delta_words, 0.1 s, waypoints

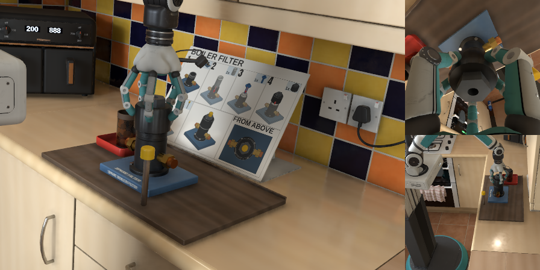R -77 301 1091, 0 100 0, -66 0 -75, 75, tips 0 -44 146, 43 -13 146, 27 38 146, -27 37 146, -43 -14 146. Base. Camera 477, 3 30 95, 99 -11 0

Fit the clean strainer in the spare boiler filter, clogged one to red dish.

R down 10 near 1 tipaway 0 close 15t500522492i471511489m479474487r520475488l529509489 B500500500
